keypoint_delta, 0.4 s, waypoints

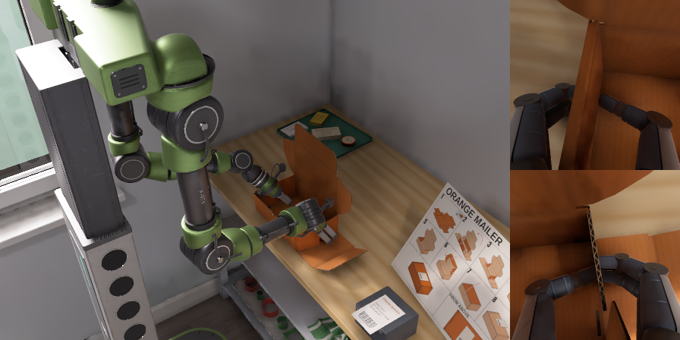R 151 1285 1345, 46 85 25, 51 -2 -86, 0, tips 0 -3 122, 12 10 130, -12 11 131. L 27 1285 1540, 45 79 43, 58 11 -81, 12, tips 0 13 129, 12 -17 131, -12 -17 131. Base. Camera 1296, -4 60 80, 100 6 0

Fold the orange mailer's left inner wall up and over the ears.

R501508499495502501495503501t500511495i500484492m500482489 L502491498503499498497498505t500502500i500500500m500500500 B500500500
